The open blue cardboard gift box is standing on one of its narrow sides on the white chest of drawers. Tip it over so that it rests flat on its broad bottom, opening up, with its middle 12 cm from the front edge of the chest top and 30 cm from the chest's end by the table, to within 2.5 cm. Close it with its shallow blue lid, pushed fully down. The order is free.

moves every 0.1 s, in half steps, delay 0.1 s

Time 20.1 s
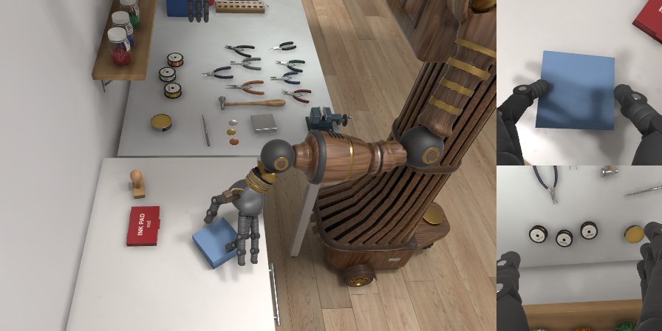C549 R475665561500600500506500400126t500425645i523574647m500574647r477574647e555636566 L500712384449578463441500581067t500545645i523399631m500461647r477398629e615668418

R497500497 Lt500497500i500498498m500501500r500499500
Li500498498m500499500
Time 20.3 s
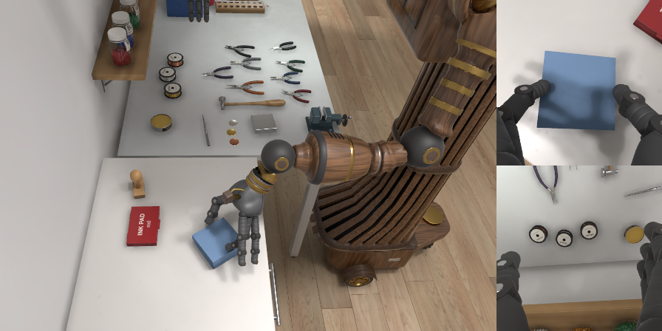C549 R475665561500600500507500400126t500425645i523574647m500574647r477574647e555636566 L500713383449578463441500581065t500546645i523400632m500464646r477399630e615668418

Lt500496500
Lt500497500i500496496
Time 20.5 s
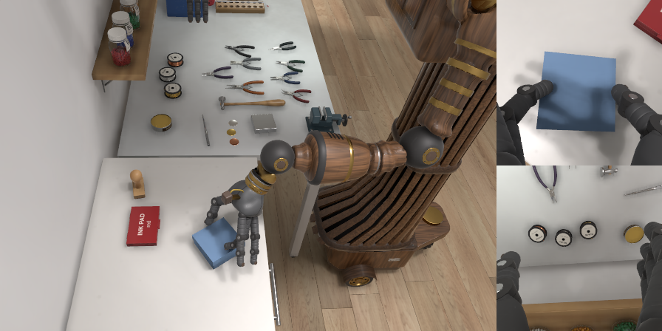C549 R474665561500600500507500400126t500425645i523574647m500574647r477574647e555635566 L500713383449578463441500580063t500544645i523401632m500463647r477398629e615668418

hold
hold
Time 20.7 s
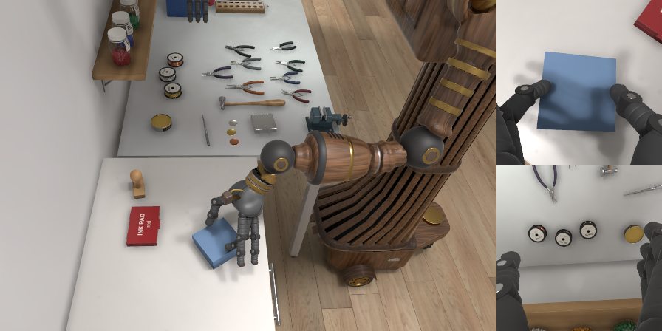C549 R474665561500600500507500400126t500425645i523574647m500574647r477574647e555635566 L500712383449578463441500580063t500542645i523400632m500462647r477397629e615668418

hold
hold
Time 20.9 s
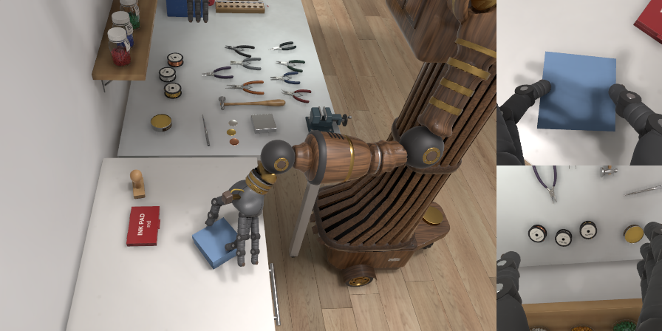C549 R474665561500600500507500400126t500425645i523574647m500574647r477574647e555635566 L500713383449578463441500580062t500542645i523400632m500462647r477397629e615668418

hold
hold
